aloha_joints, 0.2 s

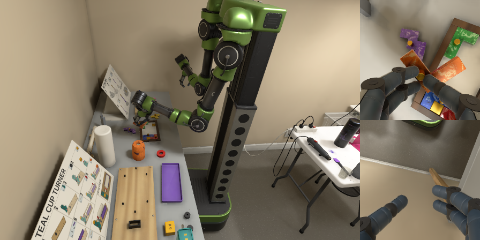R joints 63 -9 120 -42 -107 -102, 161 -530 969, 0 0 -100, 91 42 0, 34, tips 0 -26 145, 12 25 146, -12 25 146. L joints -18 6 98 35 -109 49, 493 9 940, 34 -20 -92, -85 -49 -20, 3, tips 0 13 145, 12 -10 147, -12 -5 146. Torso joints 740. Base. Camera 346 1076 1726, -8 -82 -57, -100 5 8
[-0.320, 0.101, 1.717, 0.603, -1.899, 0.861, 0.03, 0.000, 0.013, 0.145, 0.012, -0.010, 0.147, -0.012, -0.005, 0.146, 1.098, -0.149, 2.086, -0.734, -1.875, -1.786, 0.27, 0.000, -0.026, 0.145, 0.012, 0.025, 0.146, -0.012, 0.025, 0.146, 0.740, 0.000, 0.000, 0.000]

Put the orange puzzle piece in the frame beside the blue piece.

[-0.369, 0.064, 1.714, 0.717, -1.872, 1.288, 0.00, 0.000, 0.011, 0.144, 0.012, -0.006, 0.145, -0.012, -0.006, 0.146, 1.095, -0.147, 2.084, -0.734, -1.876, -1.784, 0.27, 0.000, -0.026, 0.145, 0.012, 0.025, 0.146, -0.012, 0.025, 0.146, 0.740, 0.000, 0.000, 0.000]
